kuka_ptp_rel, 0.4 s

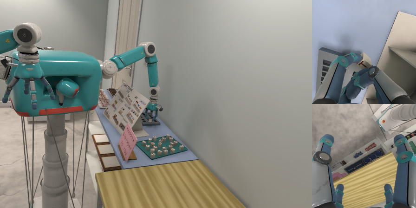R joints 91 52 -49 93 103 -116 -24, 442 -197 442, 0 0 -100, 0 100 0, 126, tips 0 -73 123, 72 0 123, 0 72 123, -72 0 123. L joints 32 122 -111 111 -52 14 -77, 49 642 80, 0 0 -100, 81 -59 0, 0, tips 0 -24 80, 15 0 125, 0 5 96, -15 0 125. Torso joints 538. Base. Camera 1288 -327 759, -73 59 -34, 58 80 15

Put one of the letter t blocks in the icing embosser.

R: PTP_REL {A1 -0.12, A2 -0.04, A3 -0.07, A4 -0.07, A5 -0.13, A6 0.09, A7 -0.13}
L: PTP_REL {A1 19.46, A2 1.44, A3 -29.44, A4 -5.96, A5 31.88, A6 -2.26, A7 -20.33}
SET_torso({t1 0.9})
